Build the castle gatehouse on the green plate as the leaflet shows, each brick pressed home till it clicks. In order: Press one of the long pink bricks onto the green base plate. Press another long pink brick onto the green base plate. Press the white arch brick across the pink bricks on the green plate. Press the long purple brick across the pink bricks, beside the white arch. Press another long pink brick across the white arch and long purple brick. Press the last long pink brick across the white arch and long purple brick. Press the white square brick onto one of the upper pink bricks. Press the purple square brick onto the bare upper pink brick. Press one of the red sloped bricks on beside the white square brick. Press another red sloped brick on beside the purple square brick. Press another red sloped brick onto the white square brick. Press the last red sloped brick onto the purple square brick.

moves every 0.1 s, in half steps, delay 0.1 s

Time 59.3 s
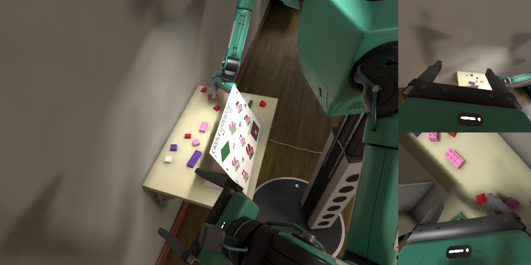C548 R503743515471592475445506583110e547614570 L481607306431535563555469578110e573663284

R413492439504536495500e441528464
R419494431504536495500
R426496423502538494500
R437498413503538493500
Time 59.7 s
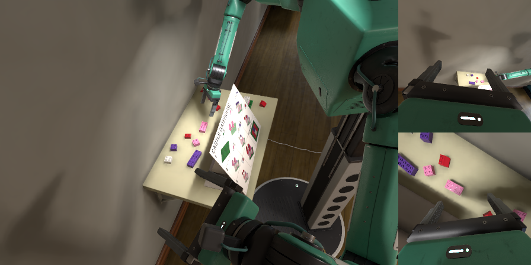C548 R487743503470594484466505594110e538618564 L481607306431535563555469578110e574662284

R449500405504536491500
R461502401504536491500
R474504398501536492500
R483506395501536492500
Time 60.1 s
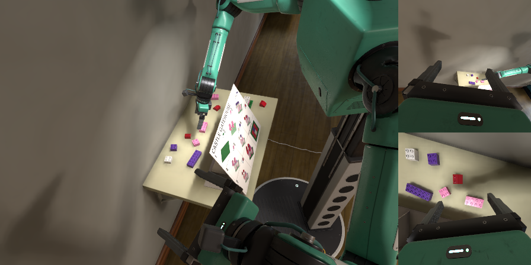C548 R476743483473596494493505600110e523626550 L481607306431535563555469578110e574663284

R488508395502536490500
R493512397502536490500
R495514398502536490500
R496516401500534489500
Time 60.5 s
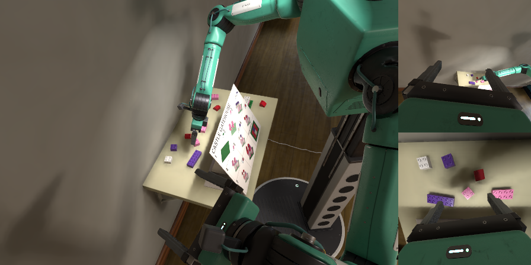C548 R474746461480598501519503598110e513636533 L481607306431535563555469578110e574663284

R495518409500532489500
R495520429499528491500e479530422
R496520448500522494500
R496520472499516497500
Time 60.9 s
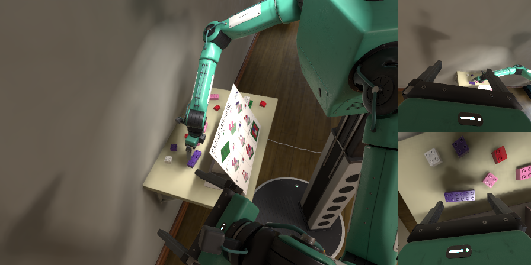C548 R472750443488599506541500591109e507644515 L481608306431535563555469578110e574663284

R497516486499510497500
R501510498
R502502501
hold
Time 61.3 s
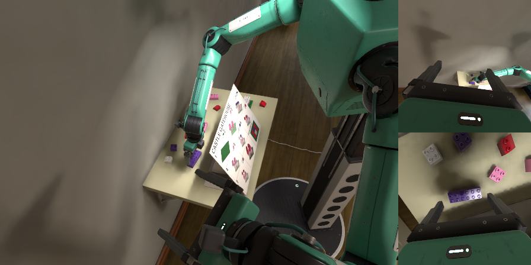C548 R472753440490599506546499589109e506647509 L481607306431535563555469578110e574663284

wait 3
R501498503
R500498504
hold
hold
R501512503
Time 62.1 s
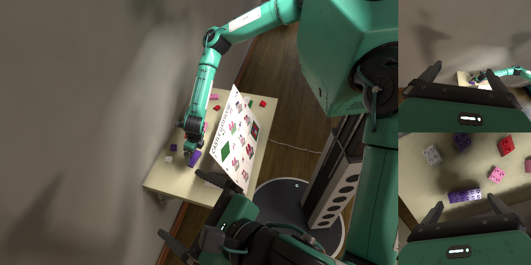C548 R471753440490599506546499589109e507647509 L481607306431535563555469577110e574663284

R501528503
R501538503
R499538502
R501532503
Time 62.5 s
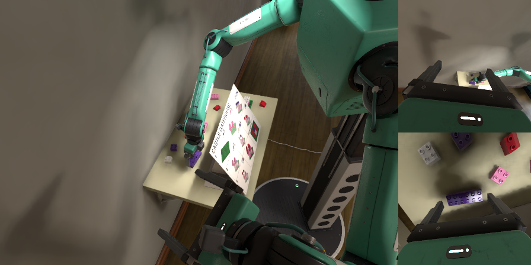C548 R471758440490599506546499589109e508650507 L481607306431535563555469577110e574663284

R502522501
R501510503
hold
hold
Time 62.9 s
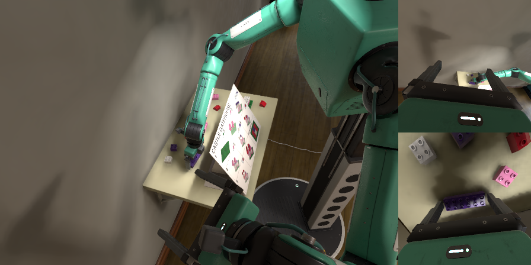C548 R471763440490599506546499589109e509652505 L481607306431535563555469577110e574663284

hold
R502498501500502500474
hold
hold
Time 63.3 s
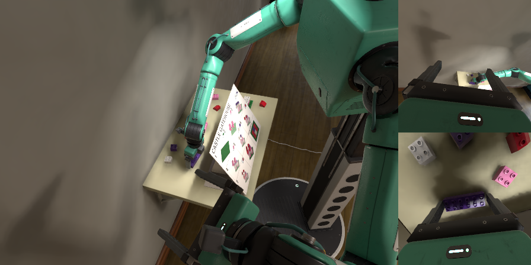C548 R471763440490599506547499588095e509653505 L481607306431535563555469577110e574663284

hold
hold
R503488503
R504474506499498502500
R504462521
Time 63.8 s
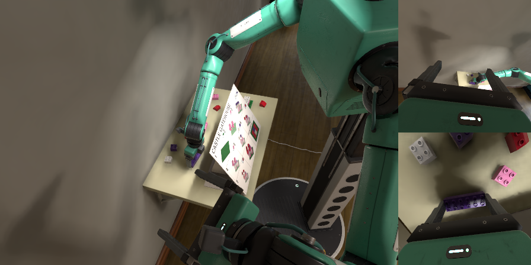C548 R471761441489599506547500589094e508651507 L481607306431535563555469577110e574663284

R508458543500496500500
R513458571e503462569
R522462592498496499500e512458583
R526468602498496499500
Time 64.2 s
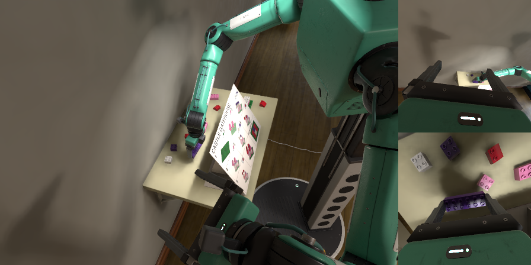C548 R474753453489599505544500590094e510644521 L481607306431535563555469577110e574663284

R531474606500496500500
R533478607500496500500
R535480606
R540484606500496500500
